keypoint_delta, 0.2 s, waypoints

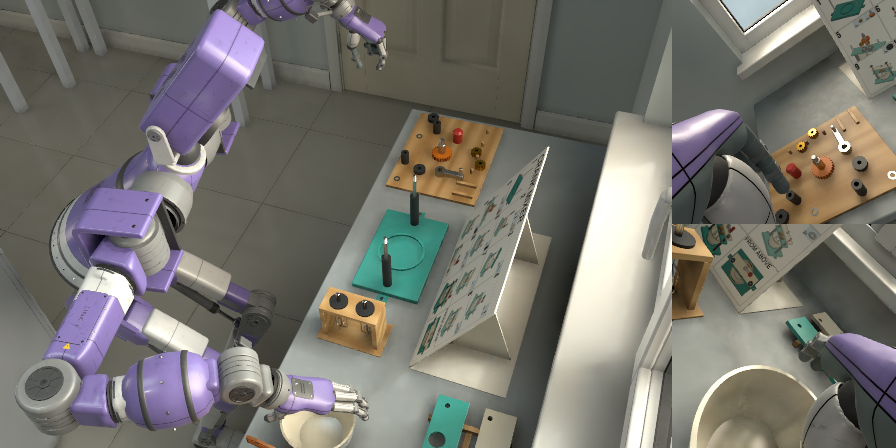R -134 1206 616, 0 100 0, 99 0 13, 96, tips 15 -36 106, 21 130 107, 4 130 108, -13 131 104. L -8 1035 1402, 0 100 0, -96 0 29, 18, tips 15 -24 124, 15 -70 125, 6 -43 74, -10 -40 66. Base. Camera 1287, -6 75 66, 100 8 0

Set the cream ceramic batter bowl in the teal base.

R500516502500500500500500500t500502503i500497503m500497503r500497503 L500500500496500501504500499t500501500i499500500m500500500r500500500
